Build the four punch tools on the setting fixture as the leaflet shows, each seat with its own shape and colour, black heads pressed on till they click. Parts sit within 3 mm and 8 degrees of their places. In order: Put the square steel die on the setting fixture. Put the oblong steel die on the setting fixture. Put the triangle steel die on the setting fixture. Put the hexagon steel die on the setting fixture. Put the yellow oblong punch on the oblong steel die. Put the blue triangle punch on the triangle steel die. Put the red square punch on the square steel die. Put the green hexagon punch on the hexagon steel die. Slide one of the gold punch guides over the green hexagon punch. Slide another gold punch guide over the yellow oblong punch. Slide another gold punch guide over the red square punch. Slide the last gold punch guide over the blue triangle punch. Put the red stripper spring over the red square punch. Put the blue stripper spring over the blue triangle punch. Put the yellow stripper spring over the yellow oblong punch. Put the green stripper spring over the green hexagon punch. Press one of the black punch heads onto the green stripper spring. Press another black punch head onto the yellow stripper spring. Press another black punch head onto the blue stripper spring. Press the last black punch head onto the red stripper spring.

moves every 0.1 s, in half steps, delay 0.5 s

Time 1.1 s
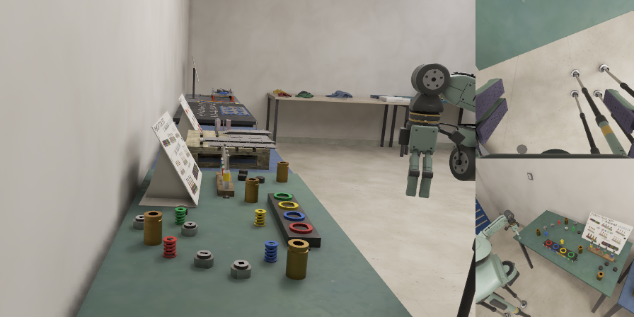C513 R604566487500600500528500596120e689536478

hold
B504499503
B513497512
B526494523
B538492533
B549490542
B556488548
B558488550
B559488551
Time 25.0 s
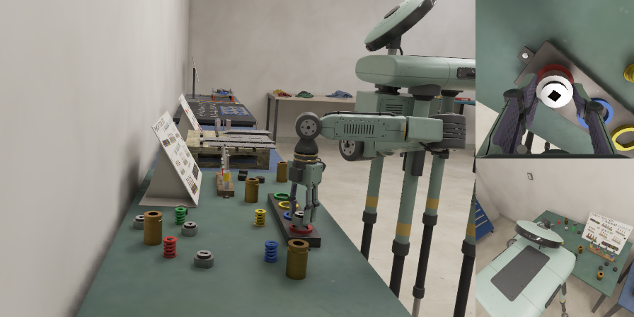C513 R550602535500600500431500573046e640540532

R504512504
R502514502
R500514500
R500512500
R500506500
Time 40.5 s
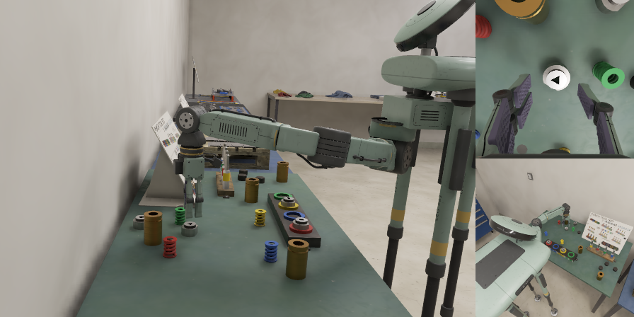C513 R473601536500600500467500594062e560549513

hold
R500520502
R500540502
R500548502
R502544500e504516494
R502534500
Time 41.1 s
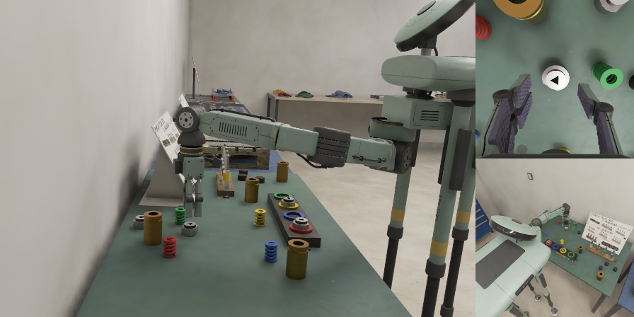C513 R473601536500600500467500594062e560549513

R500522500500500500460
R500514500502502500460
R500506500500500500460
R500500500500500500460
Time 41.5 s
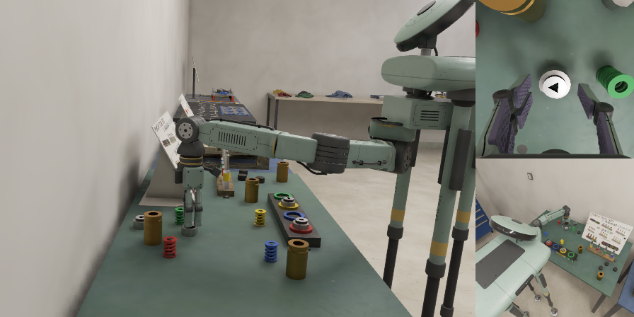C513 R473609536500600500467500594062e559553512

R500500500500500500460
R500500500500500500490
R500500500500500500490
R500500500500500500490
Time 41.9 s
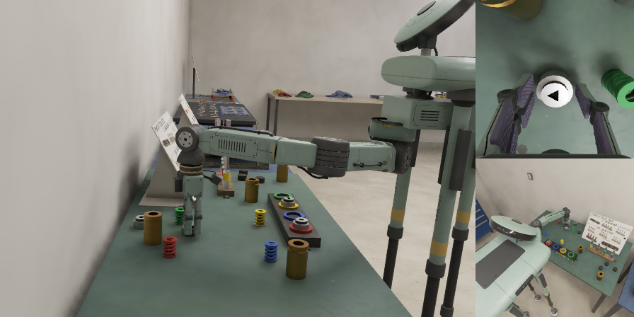C513 R473614536500600500467500594052e560555512

hold
hold
R508476502
R518452506500498500500
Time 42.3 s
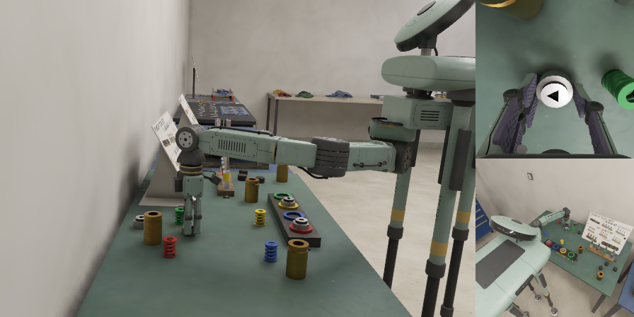C513 R473614536500600500467500594046e560555512

R538430510500496502500e528460482
R556420517500494500500e540452476
R566422519500492500500e546456475
R572432521500492498500e550462475
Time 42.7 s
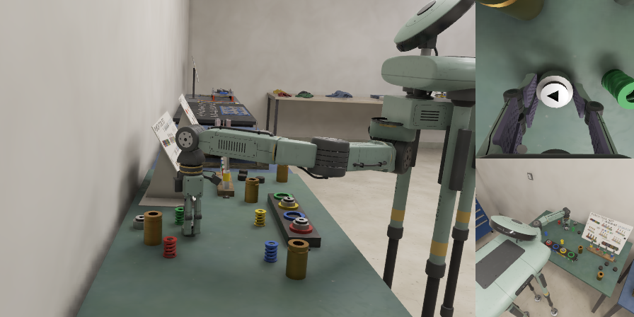C513 R473613536501600500467500594046e560555512

R584460525502492498500e554474471
R598482529502490498500e562484467
R606494531500488498500e566490467
R610498533500488498500e568492469
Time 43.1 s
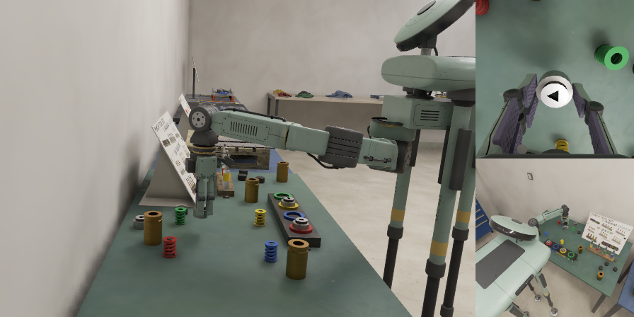C513 R482598539499600500464500593046e566548508

R610498533502488498500e568490473
R610500533502488498500e568492477
R610508533502488498500e566496481
R608518531502488498500e564502483
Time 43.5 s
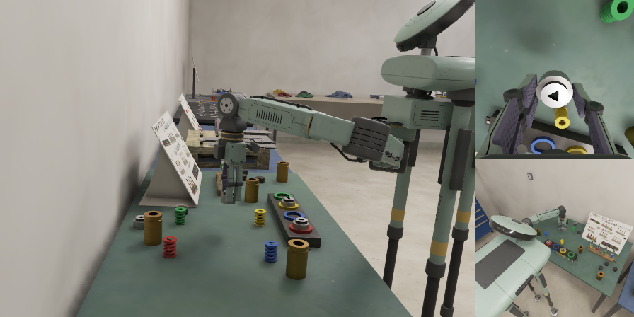C513 R502591545499600499457500590046e578542501

R590526527502490498500e552504487
R578536523502492498500
R550534517502494498500
R528528508
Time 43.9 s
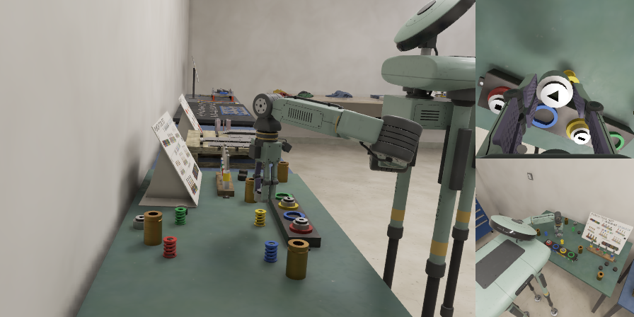C513 R527592552499600500449500586046e594540495

R512518504500498498500
R504508502
hold
hold
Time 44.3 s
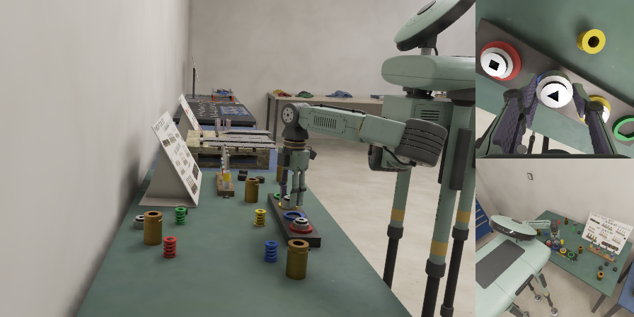C513 R545598558499600500443500582046e606541492

R502502502
R506506502500502500500
R506512502
R502514500
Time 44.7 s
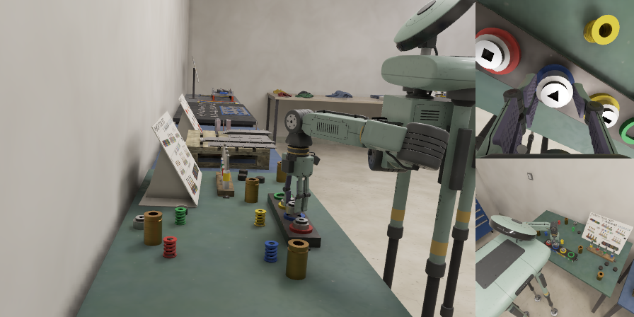C513 R548602559500600500442500581046e608543491

R500514500
R500512500
hold
hold
R500502500500500500517
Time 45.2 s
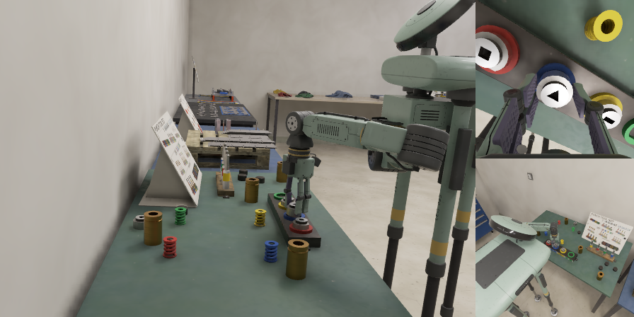C513 R549604559500600500442500582046e608544491

hold
hold
hold
hold
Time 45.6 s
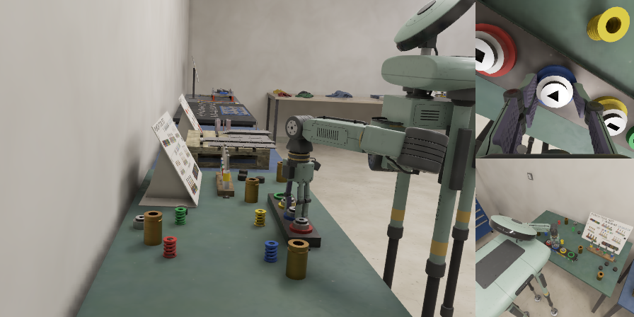C513 R549606559500600500442500582046e608545490

hold
R498496500
R494472500
R486450498500502500500e498474506
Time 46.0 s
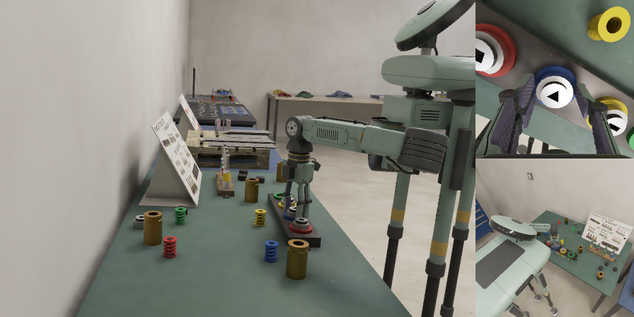C513 R549606559500600500442500582057e608545490

R462450496498504502500e478472512
R434462491498508504500e458484513
R404474487498512504500e440492515
R384482485496514506500e426496521
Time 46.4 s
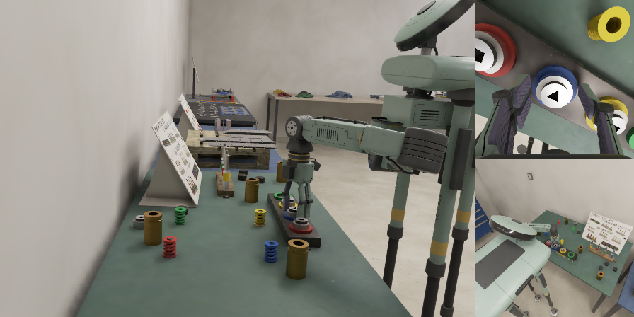C513 R548606559500600500442500582063e607545490

R376492484496514506500e422500525
R374496482496516508500e424502529
R374498482496516508500e428508529
R376500482496514510500e430510533
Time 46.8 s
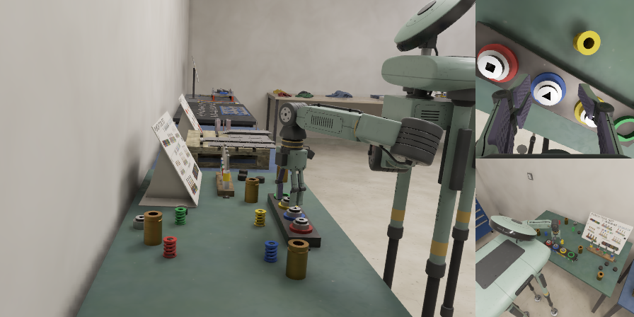C513 R540596558499600499445500584063e603540492

R376500482496514510500e432508537
R372498482498516510500e429512541
R376500484498516510500e431514545
R376502482496514510500e433514551
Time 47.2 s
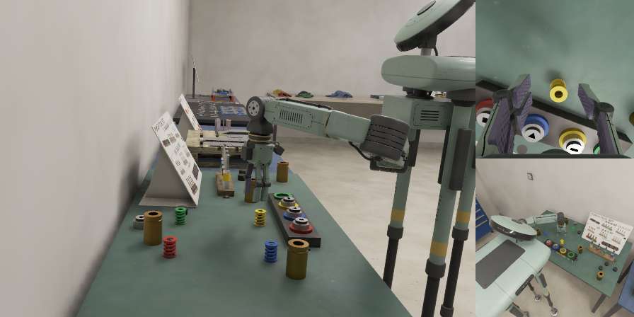C513 R514594554495600497455500589063e586540498

R374502482496514510500e429514561
R376508482498514510500e427516569
R384522485498514510500
R402532487496512510500
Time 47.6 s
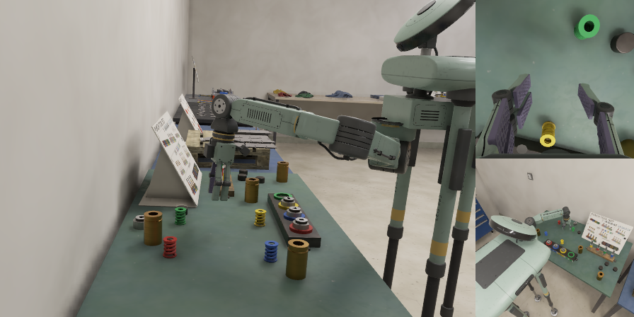C513 R486593551490599497466500594063e569542507

R424530491498510508500
R446524493498506506500
R472514494
hold
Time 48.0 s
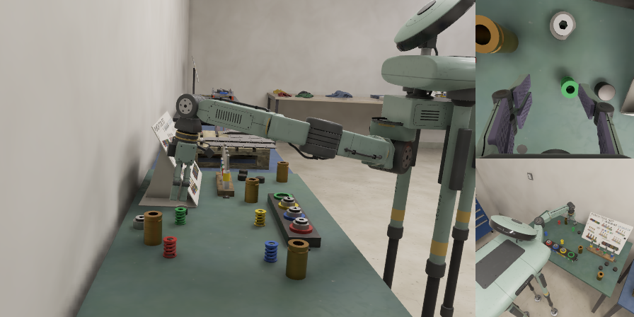C513 R459594547485599497476499597063e553546521

hold
hold
R492510500500482500500
R486524502500464500500
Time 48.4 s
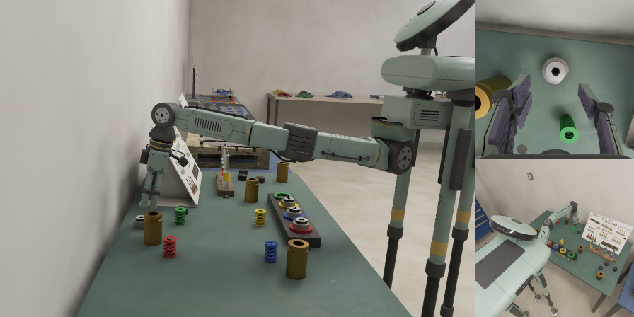C513 R442600545481598498484499599063e542552535

R486540504500464500500
R490546502500474500500e494516514
R496542498498486502500e498510500
R498534500498496502460e500512496
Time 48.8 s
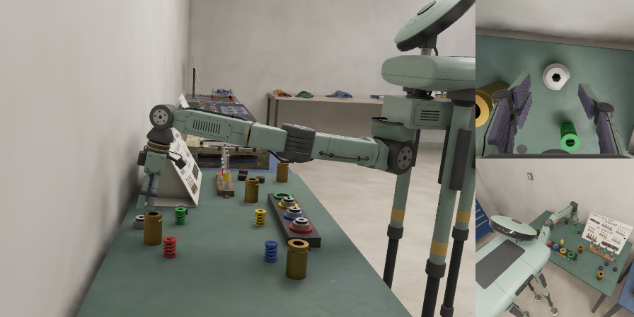C513 R441601545480598497484500599063e542552535

R500520500500500500460
R500506500502500500460
R500502500500500500460
R500502500500500500460
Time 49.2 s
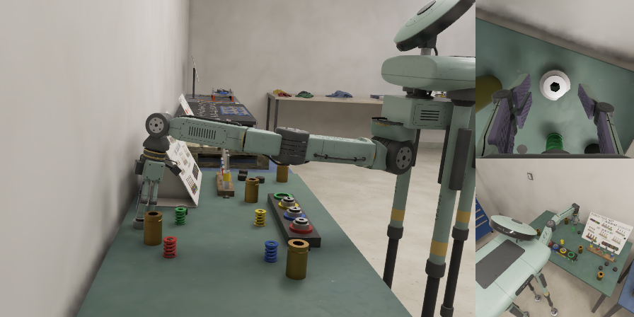C513 R438608545482598493461500592063e539555540

R500502500500500500490
R500502500500500500490
R500502500500500500490
hold
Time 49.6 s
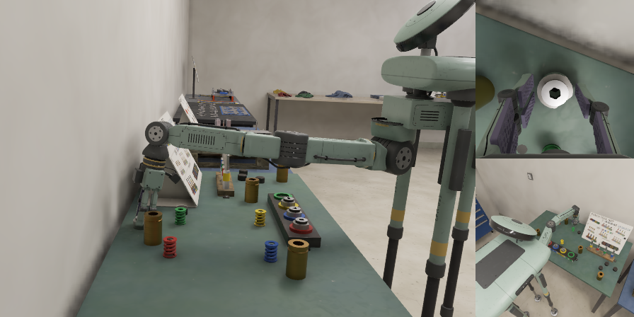C513 R438613545481598492459500591051e539557540

hold
R508476504500502500500
R518450510500506500500
R536424520500510500500
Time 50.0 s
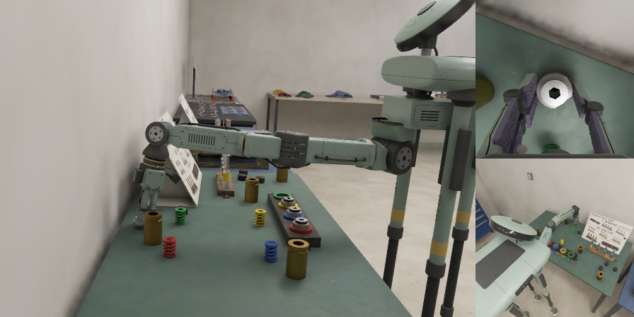C513 R438613545481598492459500591046e539557540

R552414531500514500500
R562422535500516500500e537450452
R568436539500518498500e543456455
R581462547502522498500e545474449
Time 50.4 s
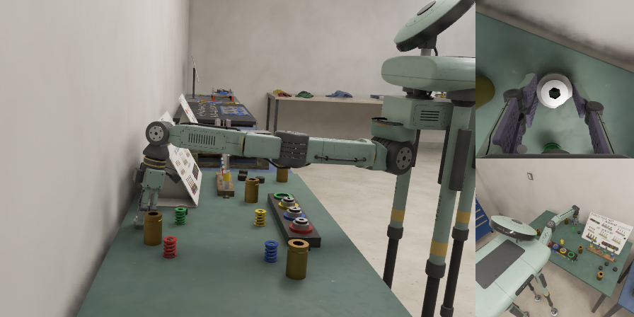C513 R438612545481598492459500591046e540556539

R595484555502526498500e549486445
R601496559500528498500e549492449
R603498561500528498500e545494457
R603498561502528498500e540494463
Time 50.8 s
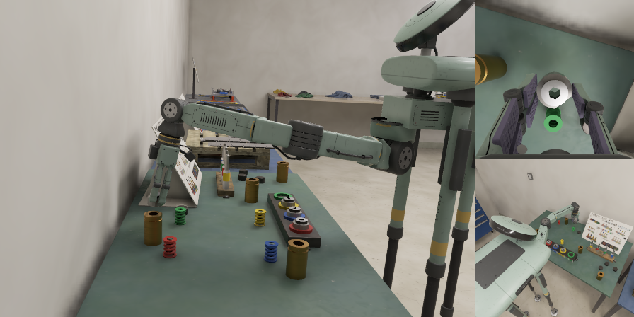C513 R449595551479598493468500595046e547547529

R605498561502530496500e536496468
R607498563500530498500e530500474
R603500561500528498500e526498480
R603500561500528498500e522496484
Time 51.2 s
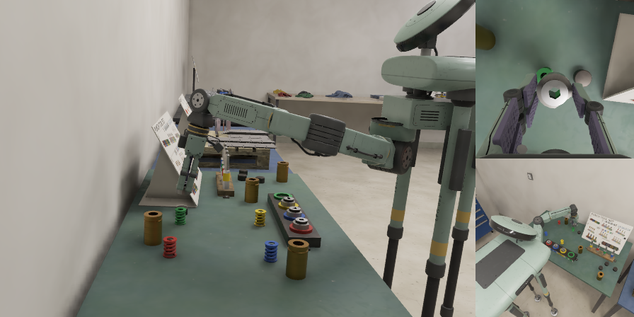C513 R469590563478598497487500599046e558543517

R607498563502530498500e516500488
R605498561502530498500e510498494
R605500561500530498500e504496498
R605506561500528498500e496498504
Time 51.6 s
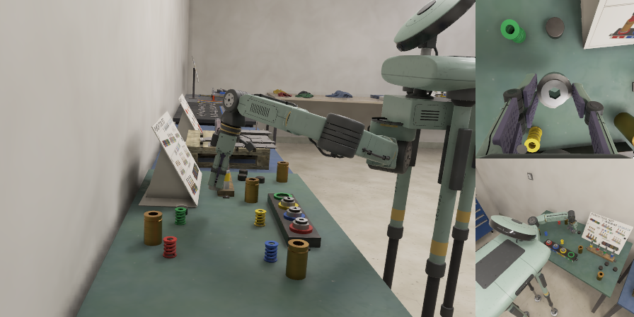C513 R492590576478598502509500600046e566542509

R601514561502528498500e490500508
R591526555502526498500e484504512
R573534545500520498500e478508512
R552536533502514498500e482510512
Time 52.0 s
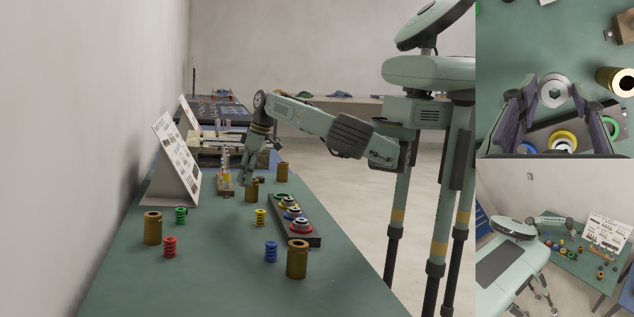C513 R515590590479598506530500595046e570541507

R530532518502508498500
R512518508
R504506502500502500500
hold
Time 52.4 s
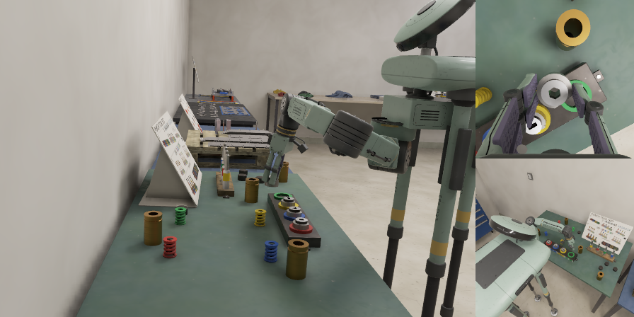C513 R537594602481598510549501587046e569540508

hold
hold
R502502500500502500500
R504506498
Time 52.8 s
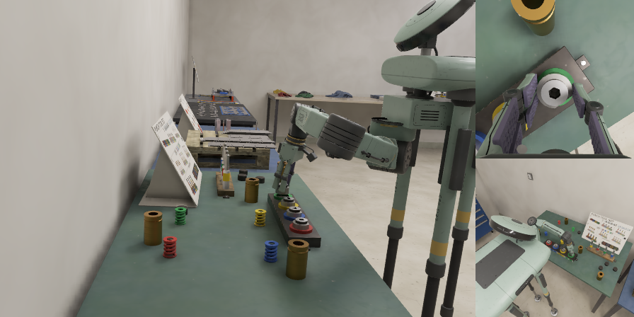C513 R545601607483598512555500584046e566542510

R504512498
R502516498
R500514500
R498512500
R498508500
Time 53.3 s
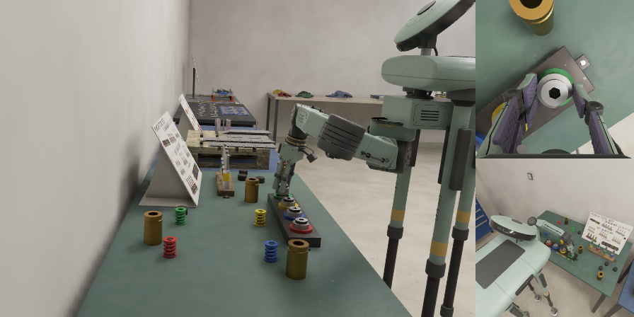C513 R545601607483598512556500583046e566543510

hold
hold
R498502500500500500517
hold
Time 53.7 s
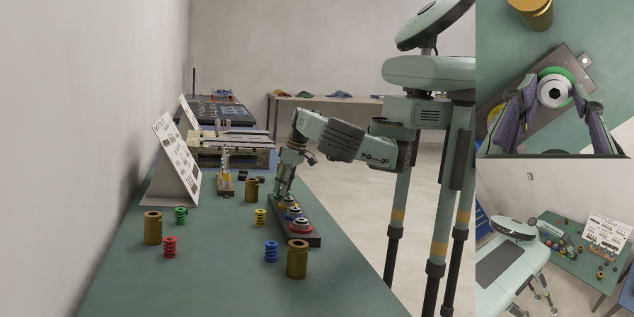C513 R546604606483598512556500583046e565544509

hold
hold
hold
hold
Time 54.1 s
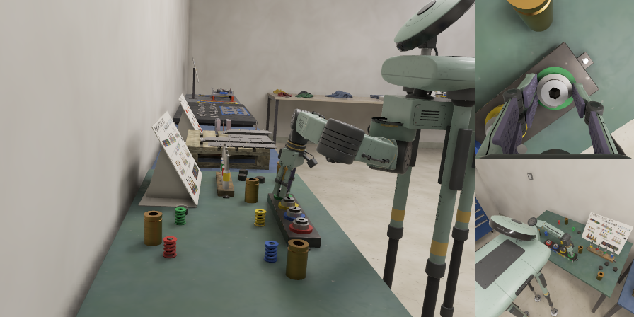C513 R545605606483598512556500583046e565545509

R500486502
R496464504
R482452510500498502500
R460454522502496504500
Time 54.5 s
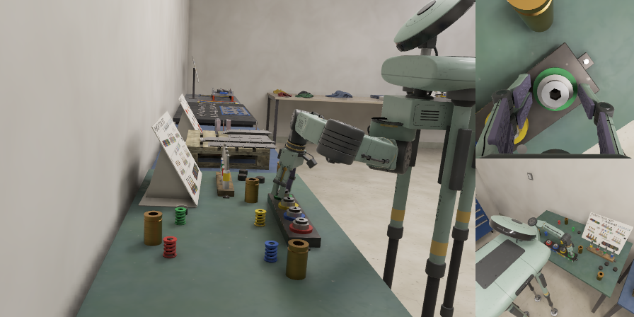C513 R545606606483598512556500583063e565545509

R440460535504494504479e472478534
R421462545504492506500e463474546
R411462549504490508500e459476552
R407460551504490508500e459480554
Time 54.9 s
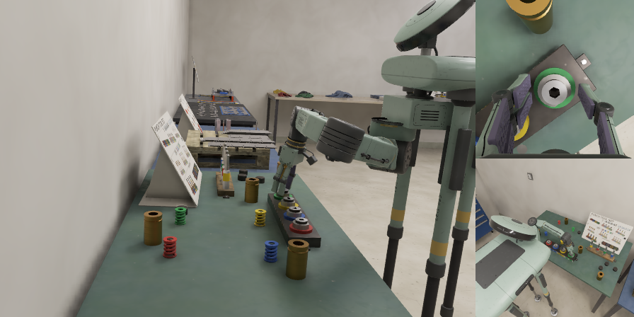C513 R545602607483598512556500583063e565544509

R411462549504490508500e465480552
R419466545504492508500
R436474535504494506500
R452480525504494506500
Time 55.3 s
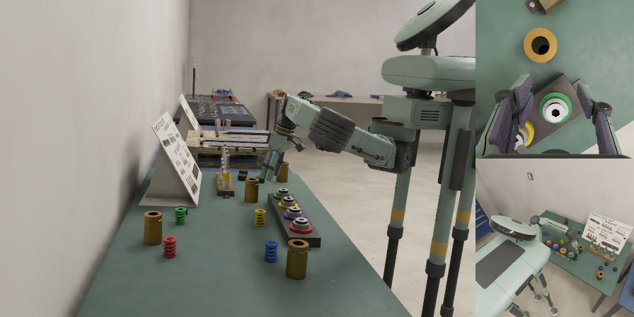C513 R532592614479597513552500585057e560539517

R470488516
hold
R498500502
hold
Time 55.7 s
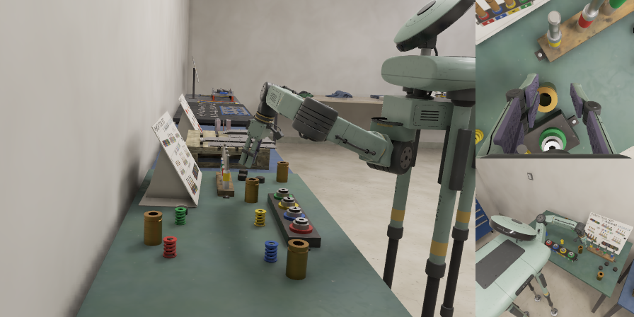C513 R513584624474596514546500589042e551535529

hold
R486518506
R472540512e486514514
R464558516e482522516
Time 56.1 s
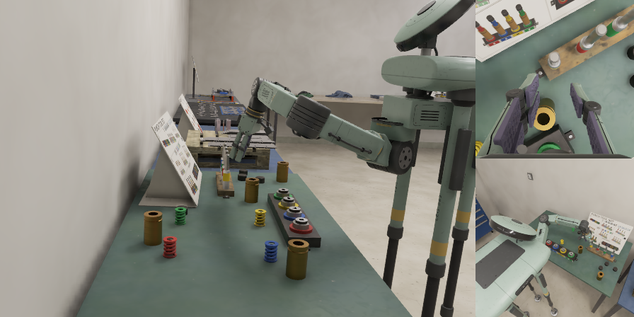C513 R506581628472595514544499590042e549534533

R464568516e478532520
R470570514e482532514
R478564510e486530510
R486548506
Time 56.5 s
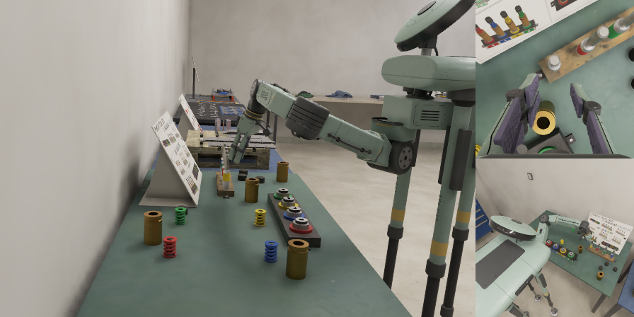C513 R504584629471595515544500590042e548535534

R490532504500500502460
R494518502500500502460
R498506502500500500460
hold
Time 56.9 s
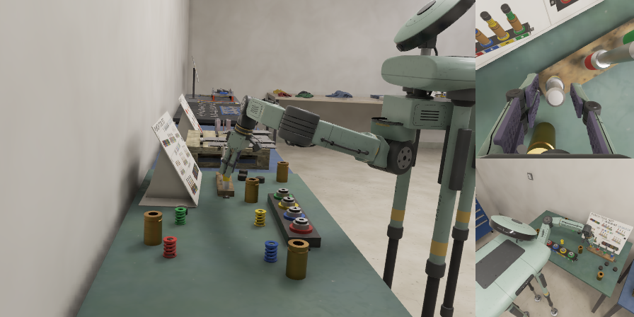C513 R497599632472595514544500590042e544541537

hold
hold
hold
hold
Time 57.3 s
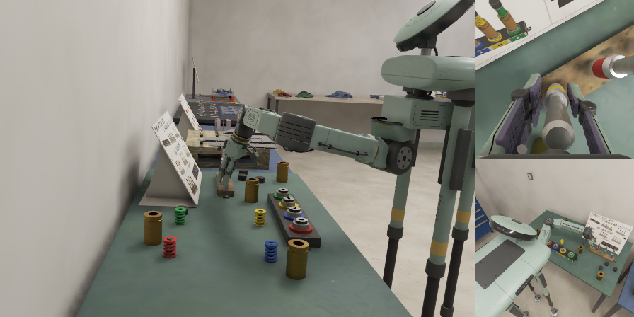C513 R495605633471595514544500590030e542545539

R500488500
R500476500
R500472500
R502478500
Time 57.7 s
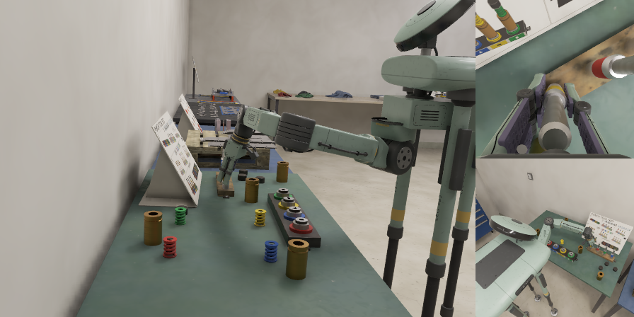C513 R495605633471595514544500590024e542545539

R500486500
hold
hold
hold
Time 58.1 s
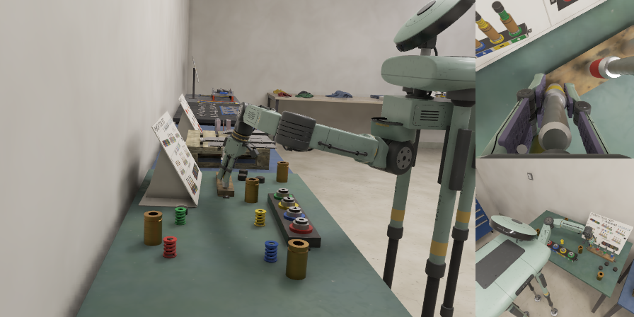C513 R495602633471595514544500590024e542544539

R510476492500504500500
R522454480500508500500
R536438464500514500500e533474456
R549434453500522500500e543474443
R559444443500526500500e549488435
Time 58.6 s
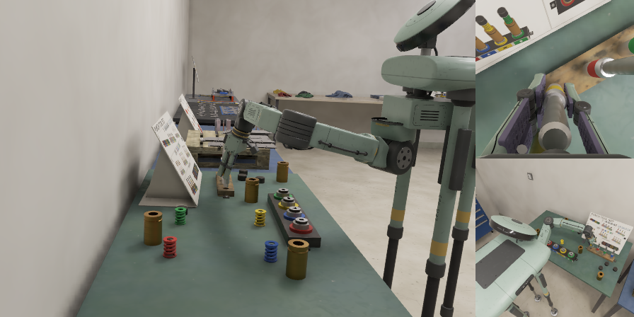C513 R495600633471595514544500590024e542543539

R565460437500528498500e553504429
R573478429500532498500e561520421
R579492423500534498500e567534419
R585500417500536498500e577544417
